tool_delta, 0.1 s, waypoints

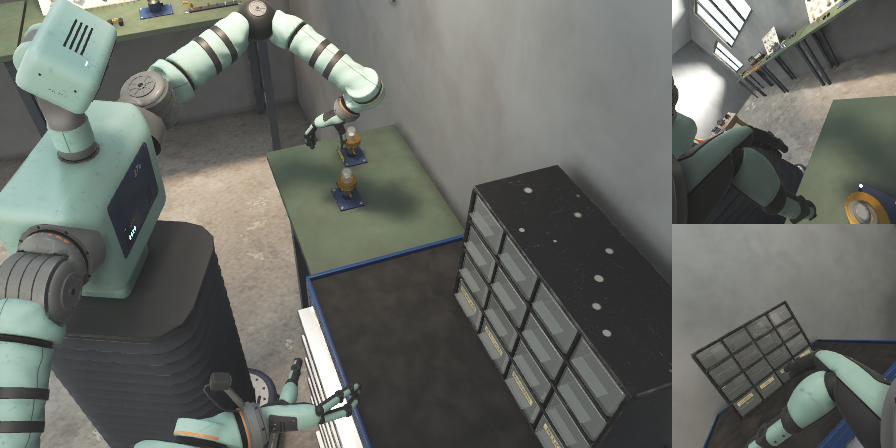R -43 765 430, 46 20 87, 89 -3 -46, 81, tips 13 -10 103, 18 89 104, 3 90 105. L -52 869 1133, 0 100 2, 99 0 -15, 64, tips 13 -1 105, 20 -77 105, 5 -78 105. Base. Camera 1069, -3 71 70, 100 4 0

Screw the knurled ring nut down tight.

done
